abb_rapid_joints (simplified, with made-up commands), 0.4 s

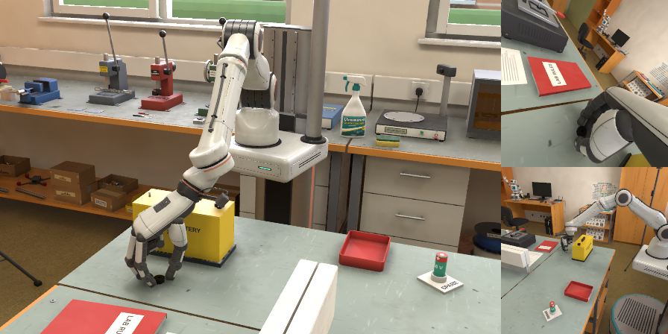R joints -21 50 79 -63 48 82, 779 174 21, 0 1 -100, 80 -60 0, 24, tips 20 45 176, 34 90 178, 8 91 178, -14 60 80, -31 59 73. Torso joints 525. Base. Camera 1650 927 686, -81 -48 -33, -52 85 2
MoveAbsJ [-21.3,50.4,78.6,-62.6,47.6,81.7], v10, fine, tool0;
g_MoveTo 24.3;
Set_thumb [20.0,44.7,175.9];
Set_index [33.7,89.7,177.5];
Set_middle [8.0,90.8,177.7];
Set_ring [-14.1,59.9,80.4];
Set_little [-31.1,59.1,73.2];
Set_torso [524.9];
Set_base [0.0,0.0,0.0];

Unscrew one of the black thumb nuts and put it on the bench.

MoveAbsJ [-21.3,50.3,78.5,-62.6,47.7,81.6], v10, fine, tool0;
g_MoveTo 36.7;
Set_thumb [20.9,38.4,176.9];
Set_index [33.8,94.2,177.6];
Set_middle [9.0,96.8,177.7];
Set_ring [-14.0,57.3,90.5];
Set_little [-30.1,56.1,81.2];
Set_base [0.0,-0.1,0.0];
